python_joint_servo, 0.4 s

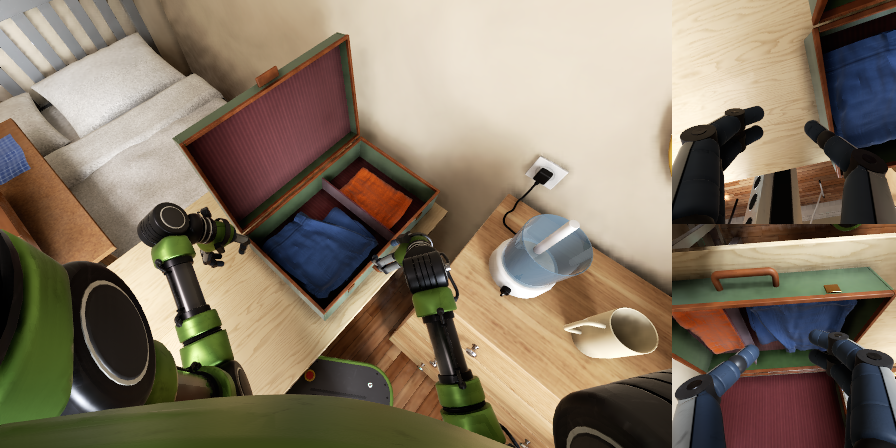R joints -19 -18 117 -20 -54 -111, 448 -79 234, 27 42 -87, -84 55 1, 52, tips 0 -35 145, 12 34 147, -12 34 146. L joints 33 -10 115 41 -102 99, 381 334 235, 0 0 -100, 54 -84 0, 43, tips 0 31 145, 12 -29 146, -12 -29 147. Torso joints 842. Base. Head 8 62. Camera 97 9 1029, 46 7 -88, 14 -99 0
right.servo_j([-0.338, -0.321, 2.037, -0.349, -0.940, -1.937])
right.gripper.move(0.052)
right.move_thumb(0.000, -0.035, 0.145)
right.move_index(0.012, 0.034, 0.147)
right.move_middle(-0.012, 0.034, 0.146)
left.servo_j([0.583, -0.176, 2.003, 0.713, -1.772, 1.725])
left.gripper.move(0.043)
left.move_thumb(0.000, 0.031, 0.145)
left.move_index(0.012, -0.029, 0.146)
left.move_middle(-0.012, -0.029, 0.147)
torso.move(0.842)
base.move(0.000, 0.000, 0.000)
head.move(0.141, 1.083)

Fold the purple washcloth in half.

right.servo_j([-0.340, -0.324, 2.040, -0.351, -0.940, -1.935])
right.gripper.move(0.053)
right.move_thumb(0.000, -0.036, 0.145)
left.servo_j([0.586, -0.178, 2.006, 0.714, -1.773, 1.723])
left.move_index(0.012, -0.030, 0.146)
left.move_middle(-0.012, -0.030, 0.147)
base.move(-0.024, 0.038, 0.206)
